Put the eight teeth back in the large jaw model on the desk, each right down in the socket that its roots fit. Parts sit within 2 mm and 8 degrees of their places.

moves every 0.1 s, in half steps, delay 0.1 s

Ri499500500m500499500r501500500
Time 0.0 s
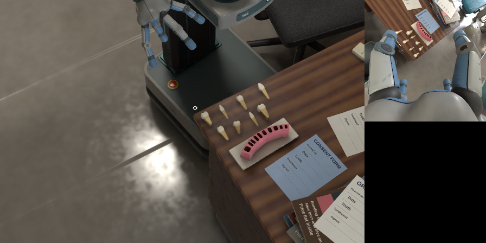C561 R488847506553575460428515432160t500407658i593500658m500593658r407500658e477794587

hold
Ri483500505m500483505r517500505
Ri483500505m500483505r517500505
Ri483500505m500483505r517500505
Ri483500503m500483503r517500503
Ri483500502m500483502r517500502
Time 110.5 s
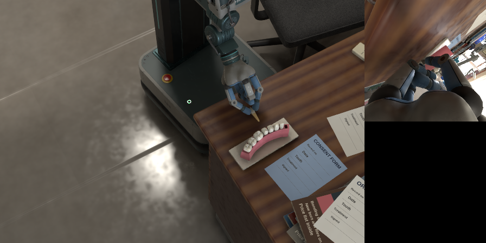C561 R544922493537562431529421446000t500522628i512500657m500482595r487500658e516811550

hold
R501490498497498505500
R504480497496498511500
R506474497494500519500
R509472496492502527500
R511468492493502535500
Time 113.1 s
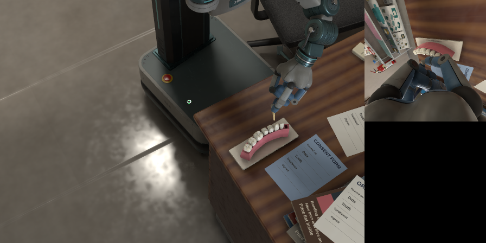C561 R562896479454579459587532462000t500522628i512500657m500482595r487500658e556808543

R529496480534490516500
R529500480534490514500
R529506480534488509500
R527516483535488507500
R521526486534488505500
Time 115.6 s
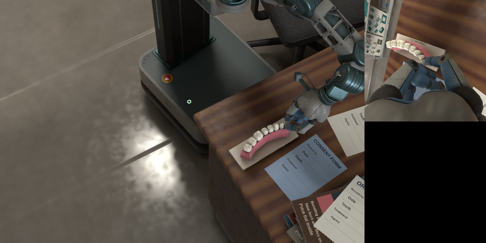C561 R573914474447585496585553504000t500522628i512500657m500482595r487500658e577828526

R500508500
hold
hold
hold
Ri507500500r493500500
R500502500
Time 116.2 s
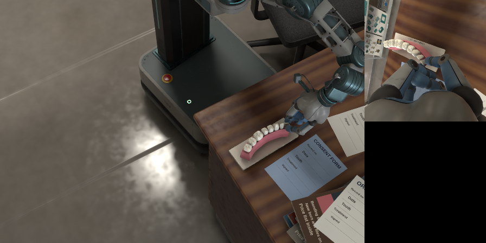C561 R573915474447585496585553504000t500522628i513500657m500482595r486500658e577828526

Ri507500500r493500500
Ri507500500r494500500
Rr497500500
hold
hold
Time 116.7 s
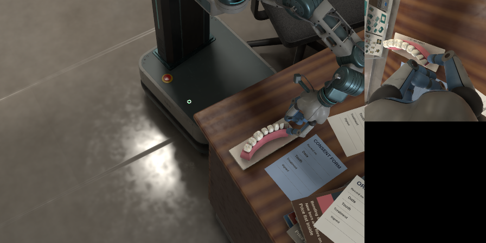C561 R573915474447585496585553504000t500522628i522500657m500482595r478500658e577828525

hold
hold
R497480505495502502500
R493460512488504500500
R486448526480506498500
R475444537474510497500
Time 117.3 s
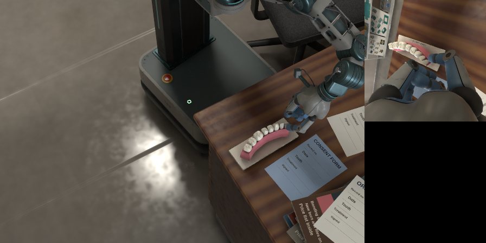C561 R571909477447584490585553498000t500522628i522500657m500482595r478500658e573821530

R471446546469512494500e432438558
R471450550466512491500e423444565
R468456555466512486500
R467460557467512485500
R466464559470512484500
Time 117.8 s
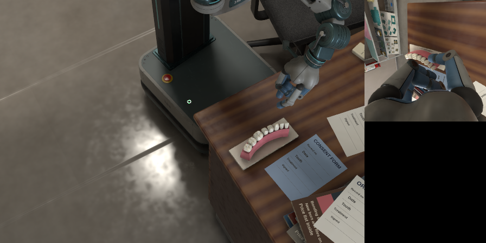C561 R563896489453583469588540474000t500522628i522500657m500482595r478500658e553805547

R465468561471512482500
R467474557477510480500
R469482549482508483500
R481502531488506489500
R492518514495504493500
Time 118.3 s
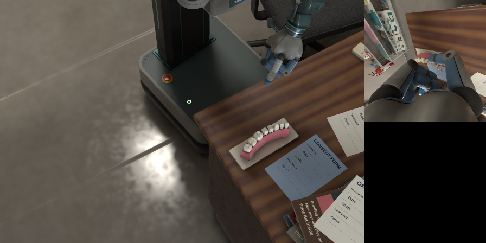C561 R555891502463581455590519460000t500522628i522500657m500482595r478500658e536796561

R499516502499502497500
R500506500
hold
hold
hold
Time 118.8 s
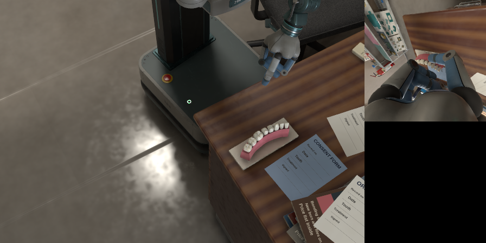C561 R555893503464582455590518459000t500522628i522500657m500482595r478500658e536796561

hold
hold
hold
hold
hold
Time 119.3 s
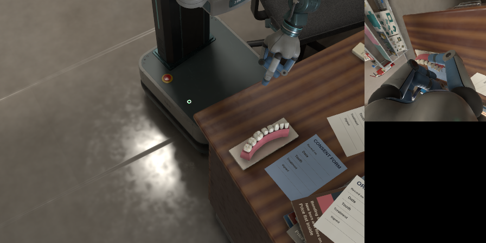C561 R555893503464582455590518460000t500522628i522500657m500482595r478500658e537796561

hold
hold
hold
hold
hold
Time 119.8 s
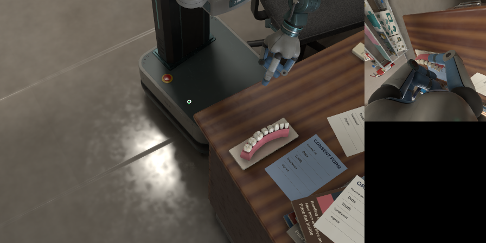C561 R555893503464582455590518460000t500522628i522500657m500482595r478500658e537796561

done
